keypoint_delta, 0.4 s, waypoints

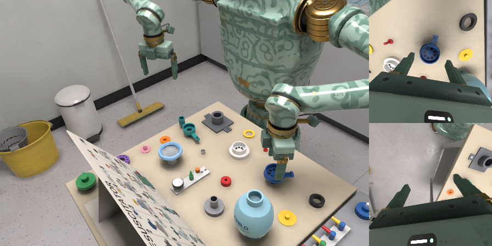R -142 550 969, 0 100 0, 92 0 -40, 110. L 190 635 572, -1 100 1, -3 1 -100, 78. Base. Camera 712, -6 63 77, 100 10 0

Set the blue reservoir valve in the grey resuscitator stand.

R500500500 L501540503 B500500500
